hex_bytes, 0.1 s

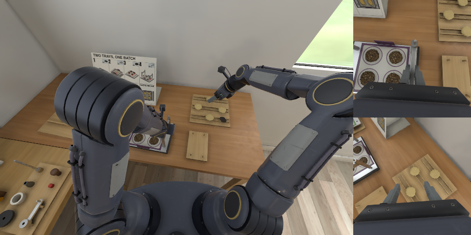R 201 544 546, -38 87 31, 64 0 77, 65. L -56 627 387, 9 88 47, 98 0 -20, 11. Base. Camera 718, 0 80 60, 100 0 0

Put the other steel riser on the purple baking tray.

80080080080080080069D7E07FF837800800800FF0800800800
